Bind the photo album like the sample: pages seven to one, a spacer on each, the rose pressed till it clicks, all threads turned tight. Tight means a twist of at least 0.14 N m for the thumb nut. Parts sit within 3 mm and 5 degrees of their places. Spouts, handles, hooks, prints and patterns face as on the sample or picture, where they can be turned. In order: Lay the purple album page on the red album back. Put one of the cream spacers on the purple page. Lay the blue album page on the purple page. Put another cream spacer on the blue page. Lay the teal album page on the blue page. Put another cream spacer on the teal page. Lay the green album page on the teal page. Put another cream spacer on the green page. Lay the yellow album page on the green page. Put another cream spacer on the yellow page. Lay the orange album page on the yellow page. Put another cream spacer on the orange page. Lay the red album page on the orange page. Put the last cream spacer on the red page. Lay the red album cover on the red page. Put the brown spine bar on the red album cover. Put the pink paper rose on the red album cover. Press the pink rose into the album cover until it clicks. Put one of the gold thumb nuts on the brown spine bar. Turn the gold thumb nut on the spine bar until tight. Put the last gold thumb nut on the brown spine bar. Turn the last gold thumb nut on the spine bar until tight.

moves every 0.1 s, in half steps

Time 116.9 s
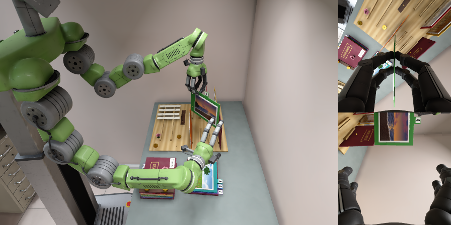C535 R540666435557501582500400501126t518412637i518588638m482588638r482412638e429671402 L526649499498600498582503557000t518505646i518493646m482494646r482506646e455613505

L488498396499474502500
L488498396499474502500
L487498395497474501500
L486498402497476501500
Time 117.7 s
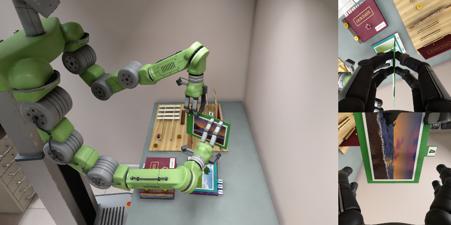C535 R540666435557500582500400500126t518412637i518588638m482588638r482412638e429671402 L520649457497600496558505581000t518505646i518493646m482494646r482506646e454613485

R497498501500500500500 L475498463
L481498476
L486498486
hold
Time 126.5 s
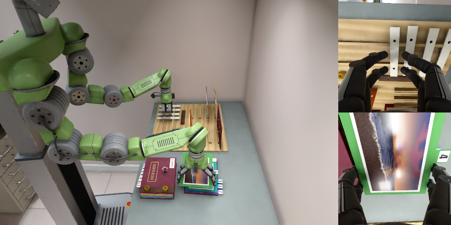C535 R519711421500600500599500486126t518424644i518576645m482576645r482424645e442653413 L487712550500600500508500600027t518521646i518478647m482479646r482521647e417657518

R527504520498500499500
R525506520
R518506515 L498502499
R508504507 L498506499
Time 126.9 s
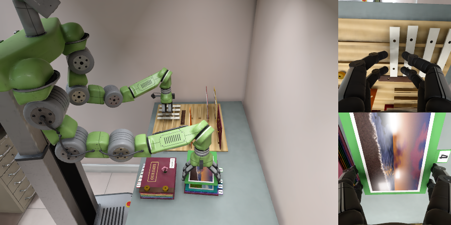C535 R524712425499600499599500486126t518424644i518576645m482576645r482424645e447651415 L487712551500600500508500600027t518521646i518478647m482479646r482521647e417658518

R499504502 L497512497
R498504499 L497520497
R498506499 L498524499
R498508499 L500522500
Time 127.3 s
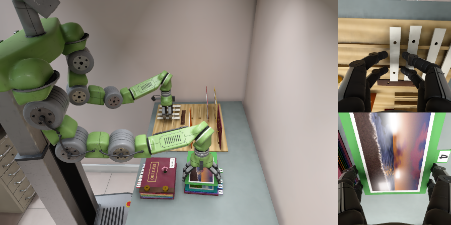C535 R524714425500600499599500486126t518424644i518576645m482576645r482424645e448651415 L487717550500600500508500600027t518521646i518478647m482479646r482521647e417659518

R498510499 L499516497
R498510499 L496510499
R498514499e502500501 L498506499e502512501
R498522499t500514505m500481506
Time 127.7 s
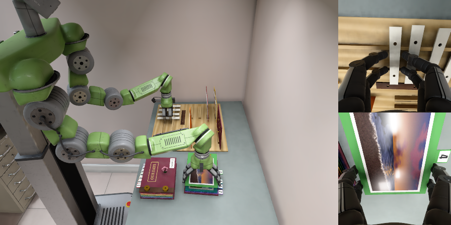C535 R524717425500600499599500486126t518424644i518576645m482576645r482424645e448652415 L487720550500600500508500600027t518521646i518478647m482479646r482521647e417661518

R498524499
R499518497
R498510499
hold
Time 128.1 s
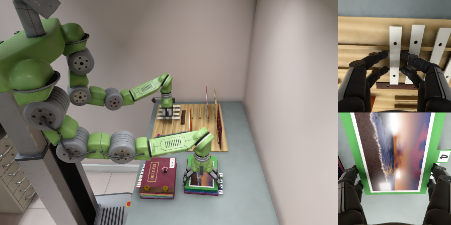C535 R524721425500600499599500486126t518424645i518577645m482577645r482424645e448653415 L487720550500600500508500600027t518521646i518478647m482479646r482521647e417662518

hold
Rt500510503i500486505m500485505r500517505 Lt500498500i500503500m500502500r500497500
Rt500503501i500495502m500495502r500506502 L498498499t500495500i500505500m500504500r500495500
Rt500499500i500501500m500501500r500499500 Li500505500r500495500
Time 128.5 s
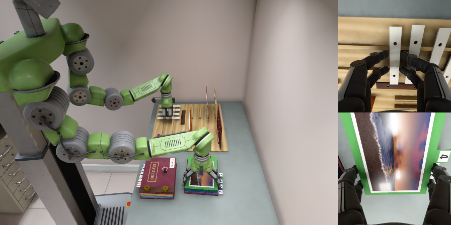C535 R524721425500600499599500486126t518424645i518578644m482578644r482423645e448653415 L487719550500600500508500600021t518518646i518481647m482481646r482518647e417662518

Rt500499500i500501499m500501499r500499500 Lt500495500i500505500m500504500r500495500
Rt500498500i500502499m500501499r500498500 Lt500495500i500505500m500504500r500495500
Rt500498499i500502499m500502499r500499500 Lt500498500i500501500m500504500r500495500
Rt500494496i500506496m500505497r500494497 Li500503499m500502500r500497499
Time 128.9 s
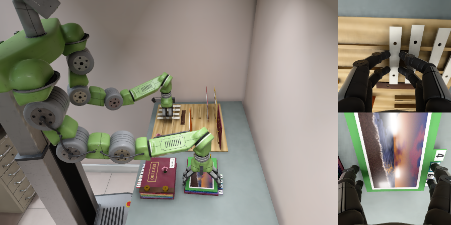C535 R524721425500600499599500486126t518421644i518580643m482580643r482421644e448653415 L487719550500600500508500600016t518516647i518483647m482484647r482515647e417662518

Rt500490493i500512492m500511493r500490493 Lt500496498i500508497m500506498r500493497
Ri500510493m500508494 Lt500494497i500510496m500508496r500492496
Ri500506496m500504497r500495496 Lm500508497
Rt500499499i500501500r500498498 Lt500496499i500508498m500507498r500493498
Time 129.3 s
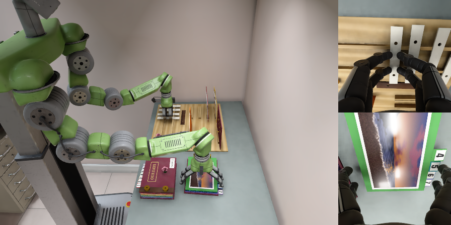C535 R524721425500600499599500486126t518411637i518590637m482588638r482412638e448653415 L487719550500600500508500600007t518511645i518488645m482487645r482513646e417662518

Ri500498501 Lt500497499i500508497m500507498r500492497
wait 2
R498498499
R498492499
R498484499
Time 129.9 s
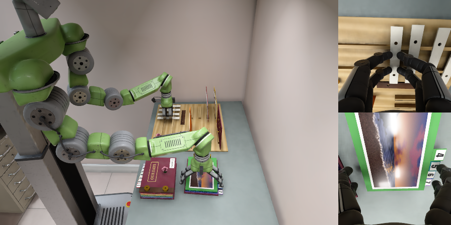C535 R524720425500600499599500486126t518412638i518588638m482588638r482412638e448653415 L487719550500600500508500600007t518511645i518488646m482487645r482513646e417662518

R498474499 L498496499
R496464499 L496488499
R492456493 L498474495r500491497
R484454486e491494495 L498460487
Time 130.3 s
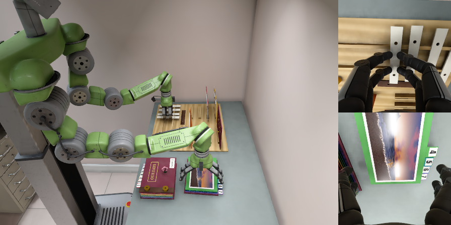C535 R524713425500600499599500486126t518412638i518588638m482588638r482412638e447651415 L487717550500600500508500600007t518511645i518488646m482487646r482513646e416661518

R472458473e481504489 L500452470
R463464461e469502485 L502452454e500488494
R450476450 L502462435
R440482442 L504472418500502500500
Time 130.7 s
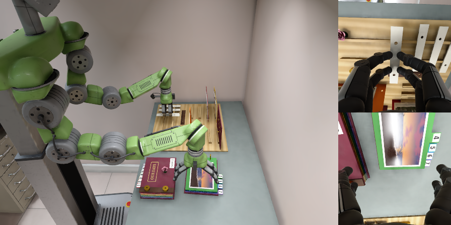C535 R516705417500600499599499486126t518412638i518588638m482588638r482412638e439652412 L488707540500600500508500600007t518511645i518488645m482487646r482513646e415658515

R435484438 L506486407
R436484437502500501500 L506494400
R445488446 L504498400
R454490456 L506500400498502499500
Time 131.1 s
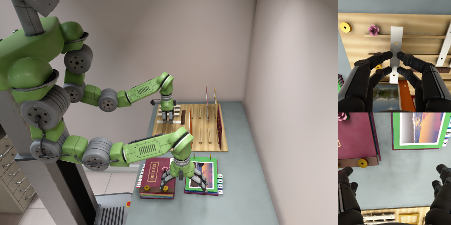C535 R503702404501600500599499486126t518412638i518588638m482588638r482412638e426653408 L489705519500600501509499600007t518511645i518488645m482487646r482513646e414659510

R467492469 L504500401
R480496480 L502500401497502501500
R491498490 L502500401
Re503500499 L504500400498502499500e514496478
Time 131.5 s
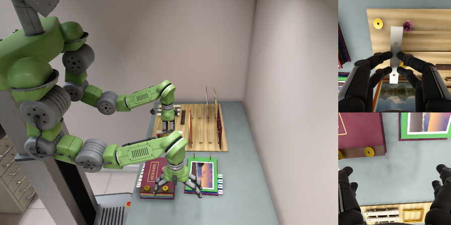C535 R498701399500600500599500486126t518412638i518588638m482588638r482412638e422653407 L490705497500600501511499599007t518511645i518488645m482487646r482513646e415660505

L513498405
L523498413498502499500
R497498501 L539498421
L555498429498502499500
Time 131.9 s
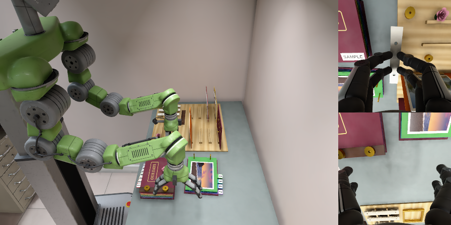C535 R498701399500600500599500486126t518412638i518588638m482588638r482412638e422653407 L495705477500600501512499599007t518511645i518488645m482487646r482513646e423658499

L569498438
L578498443
L583498447
L582496449499502497500
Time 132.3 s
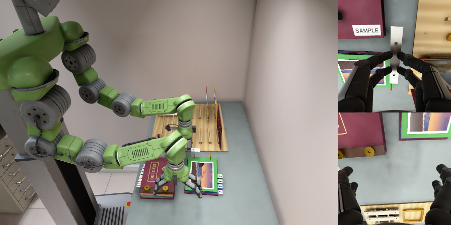C535 R498701399500600500599500486126t518412638i518588638m482588638r482412638e422653407 L512706463499600501513499599007t518511645i518488645m482487646r482513646e440653490

L573496456
L562496465
L543496475
L528496487497502497500
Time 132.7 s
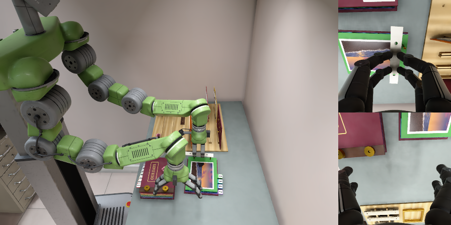C535 R498701399500600500599500486126t518412638i518588638m482588638r482412638e422653407 L525705454499600501513499599007t518511645i518488645m482487646r482513646e454644483

L512498496
hold
hold
hold
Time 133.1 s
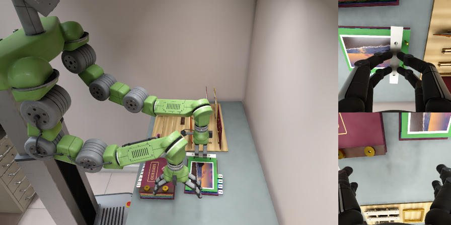C535 R498701399500600500599500486126t518412638i518588638m482588638r482412638e422653407 L527705453500600500514500599007t518511645i518488645m482487646r482513646e455643483

hold
L499500504
L498500506
hold
hold
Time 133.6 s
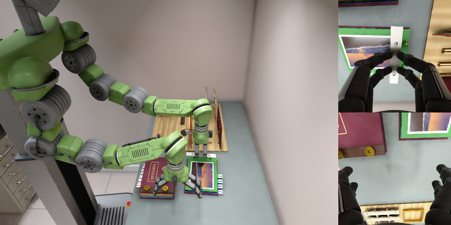C535 R498701399500600500599500486126t518412638i518588638m482588638r482412638e422653407 L527705454500600500514500599007t518511645i518488645m482487646r482513646e455644483

hold
L499498508500498500500
L503500516
L505504521501498498500
L505508521
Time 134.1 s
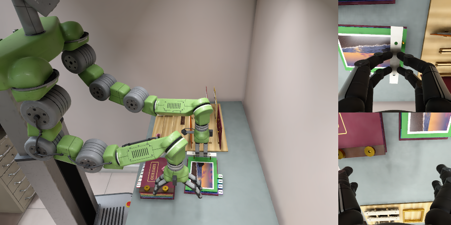C535 R498701399500600500599500486126t518412638i518588638m482588638r482412638e422653407 L528706456501600500513500599007t518511645i518488645m482487646r482513646e455644484

L505508521501498498500
L503508520
L500506513502498501500
L500504506
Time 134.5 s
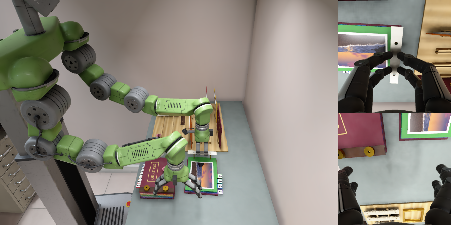C535 R498701399500600500599500486126t518412638i518588638m482588638r482412638e422653407 L529708460501600501512499599007t518511645i518488645m482487646r482513646e455645486

L499504502501500498500
L497506501
L497506501
L497508501
